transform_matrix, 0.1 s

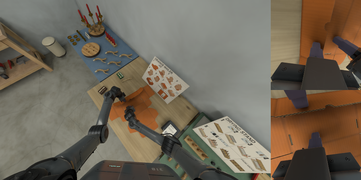R 389 65 20, 50 5 -86, 51 -82 25, 0. L 450 130 49, -14 -27 -95, -80 -54 27, 0. Base. Camera 216 3 967, 36 2 -93, 6 -100 0
right matrix: 0.696 0.511 0.505 0.389 0.567 -0.822 0.051 0.065 0.441 0.251 -0.862 0.020; gripper: 0.000
left matrix: 0.585 -0.798 -0.142 0.450 -0.799 -0.538 -0.269 0.130 0.138 0.271 -0.953 0.049; gripper: 0.000
base: 0.000 0.000 0.000

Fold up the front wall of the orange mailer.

right matrix: 0.694 0.515 0.503 0.388 0.568 -0.821 0.057 0.065 0.443 0.247 -0.862 0.010
left matrix: 0.586 -0.798 -0.137 0.444 -0.798 -0.539 -0.270 0.129 0.141 0.268 -0.953 0.035
